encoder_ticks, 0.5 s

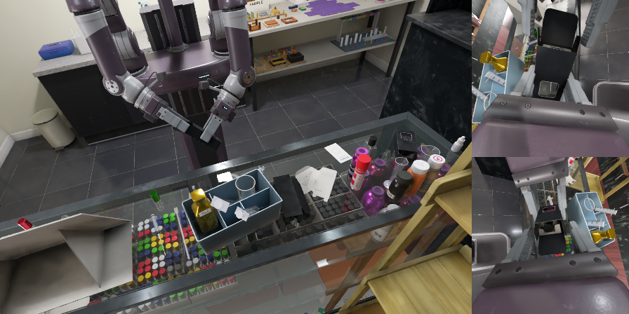R joints -1 18 25 130 112 46 -30, 389 -39 196, 35 66 -66, 88 1 47, 73. L joints -2 11 56 102 110 48 -25, 412 17 152, 34 -72 -61, -88 -1 -48, 55. Torso joints 941. Base. Camera 1073 14 682, -70 10 -70, 24 96 -11
2041,2252,2331,3528,3326,2566,1702,73,2020,2178,2686,3207,3295,2595,1768,55,941,0,0,2048

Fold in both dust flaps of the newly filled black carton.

2033,2261,2336,3518,3338,2570,1696,27,2021,2178,2686,3207,3293,2596,1768,51,941,0,0,2048
